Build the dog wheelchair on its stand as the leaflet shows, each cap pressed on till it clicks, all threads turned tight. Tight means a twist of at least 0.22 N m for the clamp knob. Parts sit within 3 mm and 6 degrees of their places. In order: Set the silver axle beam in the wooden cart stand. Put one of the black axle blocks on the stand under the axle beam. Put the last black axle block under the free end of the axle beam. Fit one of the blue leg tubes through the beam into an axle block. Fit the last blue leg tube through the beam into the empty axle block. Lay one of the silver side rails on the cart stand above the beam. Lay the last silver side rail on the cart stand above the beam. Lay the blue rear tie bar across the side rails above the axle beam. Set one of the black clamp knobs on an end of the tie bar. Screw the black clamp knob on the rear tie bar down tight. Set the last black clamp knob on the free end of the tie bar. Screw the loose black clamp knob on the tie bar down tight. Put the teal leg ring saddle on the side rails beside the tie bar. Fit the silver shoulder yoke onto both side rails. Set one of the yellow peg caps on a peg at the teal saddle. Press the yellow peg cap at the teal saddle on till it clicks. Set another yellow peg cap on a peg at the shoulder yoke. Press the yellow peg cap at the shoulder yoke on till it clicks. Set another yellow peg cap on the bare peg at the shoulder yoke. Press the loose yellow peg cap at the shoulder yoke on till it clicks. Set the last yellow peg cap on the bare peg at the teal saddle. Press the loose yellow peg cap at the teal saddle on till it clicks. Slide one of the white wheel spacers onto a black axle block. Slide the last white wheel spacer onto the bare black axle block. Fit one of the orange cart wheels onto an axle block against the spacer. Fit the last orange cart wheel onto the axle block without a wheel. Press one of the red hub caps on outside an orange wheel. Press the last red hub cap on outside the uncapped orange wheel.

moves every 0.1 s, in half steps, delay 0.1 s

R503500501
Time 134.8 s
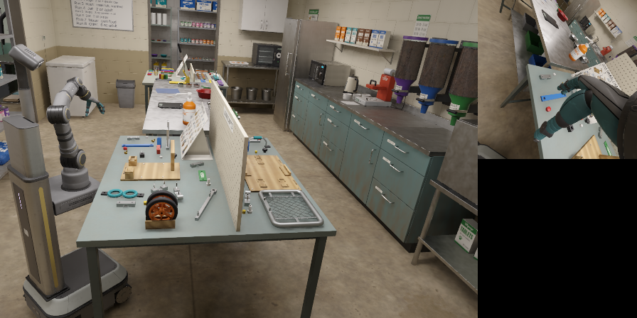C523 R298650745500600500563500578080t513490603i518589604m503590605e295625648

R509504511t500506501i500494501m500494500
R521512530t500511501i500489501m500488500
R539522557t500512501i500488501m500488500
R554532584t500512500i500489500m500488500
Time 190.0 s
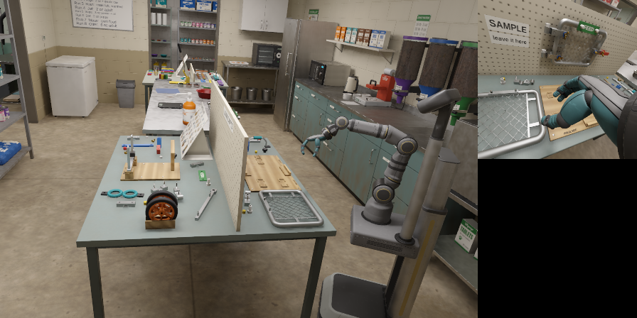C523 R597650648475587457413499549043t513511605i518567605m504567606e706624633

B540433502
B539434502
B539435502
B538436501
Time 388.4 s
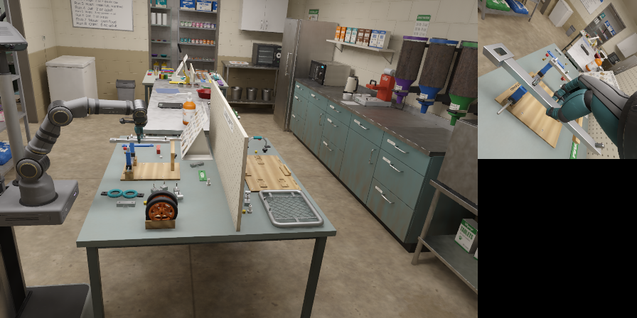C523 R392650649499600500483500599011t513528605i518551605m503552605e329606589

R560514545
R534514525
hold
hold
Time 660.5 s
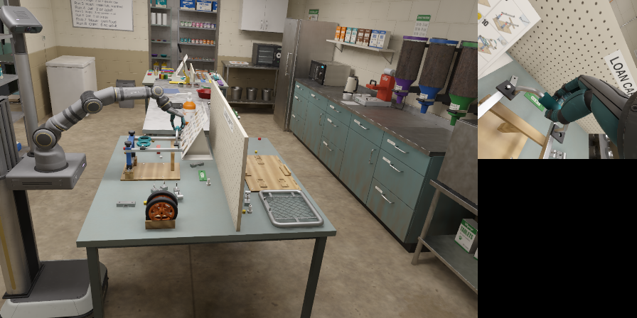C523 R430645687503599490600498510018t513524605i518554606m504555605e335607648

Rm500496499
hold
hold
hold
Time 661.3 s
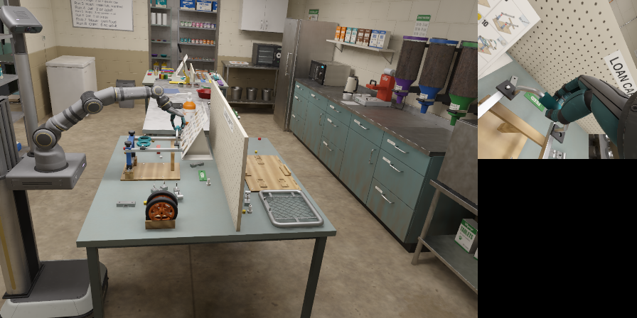C523 R430644687502599490599499510017t512524604i517554605m504554605e335607648

R504498500499494503500
R505500502499494503500
R505498502501494502500
R503498503
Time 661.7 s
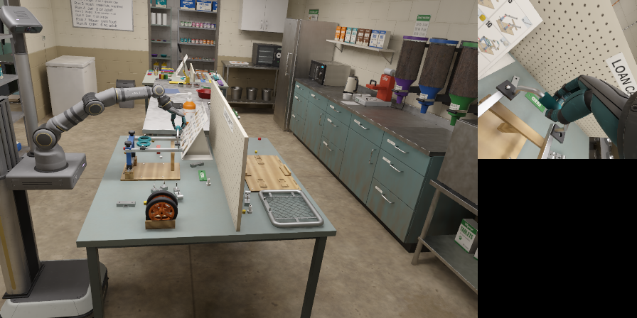C523 R431644687501599490599500514017t512524604i517554605m504554605e337609649

R503500501501496502500
hold
hold
hold
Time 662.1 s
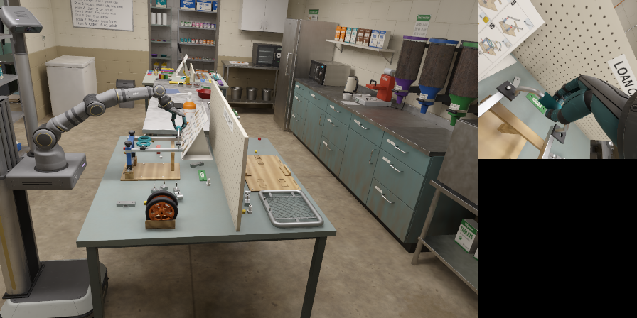C523 R431644688501600490599501515017t512524604i517554605m504554605e337610649

R499498498
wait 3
R499500498502500499500
R500500496504500498500
R500500496
R500500496506500500500
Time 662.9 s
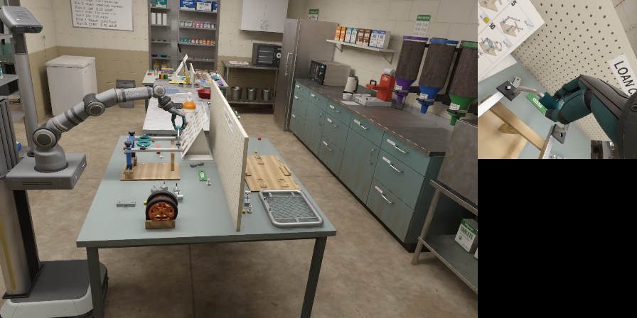C523 R431644688501600491599500516017t512524604i517554605m504554605e337610649

R500502496
R500504494507500501500
hold
R500502494506500500500
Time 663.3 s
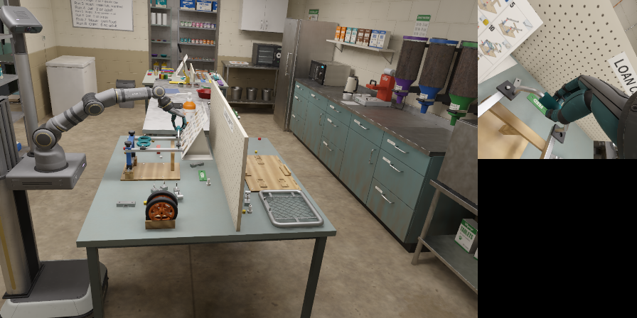C523 R431645687501600494599500516017t512524604i517554605m504554605e337609647

R501502493506500500500
hold
R500502496504500500500
R501500497503500501500
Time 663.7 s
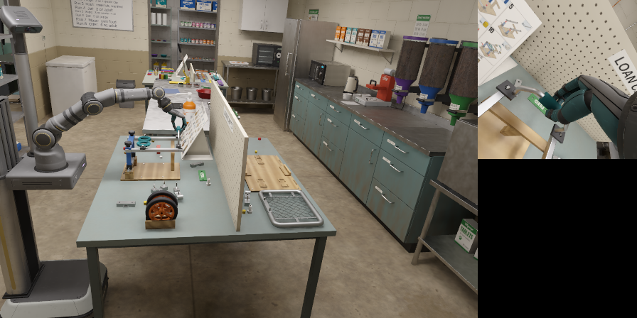C523 R431645687501600497599500516017t512524604i517554605m504554605e336608645

hold
hold
hold
R499498498
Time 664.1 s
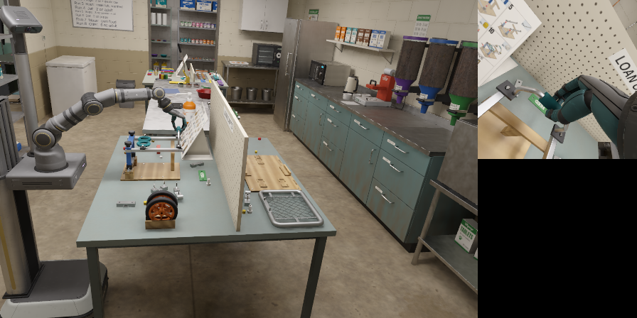C523 R431645686500600498599500516017t512524604i517554605m504554605e336608645

hold
hold
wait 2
R500500496
R500502494503500501500
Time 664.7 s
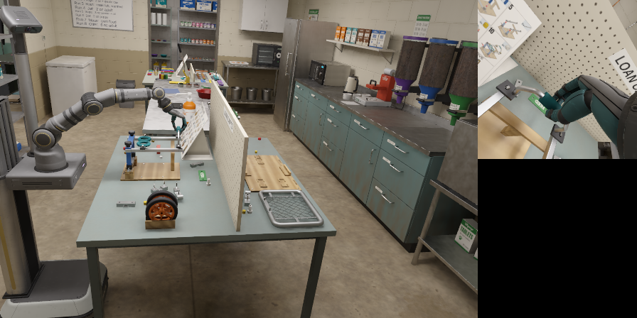C523 R431645686500600498599500516017t512524604i517554605m504554605e336608645

R501504491
R501506491
R501506491503500501500
R501504493
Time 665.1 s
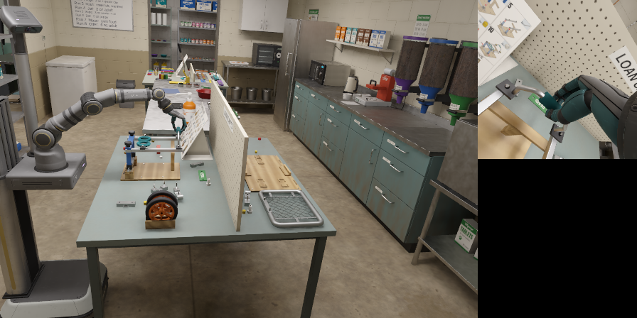C523 R432646685500600499599500516017t512524604i517554605m504555605e336607644

R501502493
hold
hold
hold
hold
